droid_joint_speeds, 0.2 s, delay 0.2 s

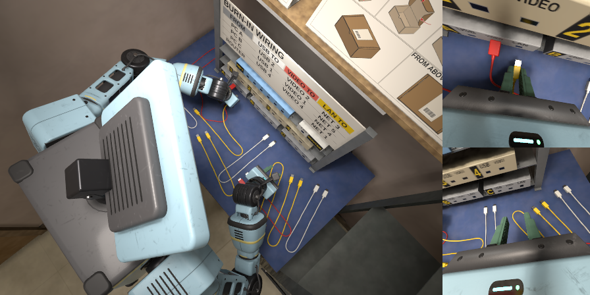R joints 24 33 -34 130 1 -83 45, 454 -203 144, 76 -1 -65, 1 -100 2, 33. L joints 77 30 -88 84 46 -64 63, 576 165 55, 43 0 -90, -1 -100 0, 13. Torso joints 501. Base. Camera 168 -220 1166, 19 21 -96, 76 -65 0

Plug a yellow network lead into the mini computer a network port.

[0.00, 0.00, 0.00, 0.00, 0.00, 0.00, 0.00, 0.70, 0.02, -0.10, 0.04, -0.30, 0.09, 0.10, -0.20, 1.00, 0.000, 0.000, 0.000, 0.00]
